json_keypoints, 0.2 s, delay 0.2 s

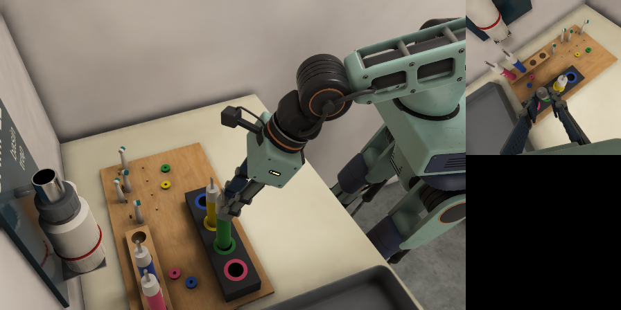R 522 260 183, 44 -5 -90, -11 -99 1, 26. Base. Camera 557 667 721, -7 -70 -71, -99 10 0
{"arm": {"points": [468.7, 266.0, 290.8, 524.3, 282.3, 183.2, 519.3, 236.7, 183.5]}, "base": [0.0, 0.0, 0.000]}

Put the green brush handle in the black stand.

{"arm": {"points": [468.0, 266.2, 286.5, 523.1, 277.8, 179.0, 519.2, 241.7, 179.2]}}
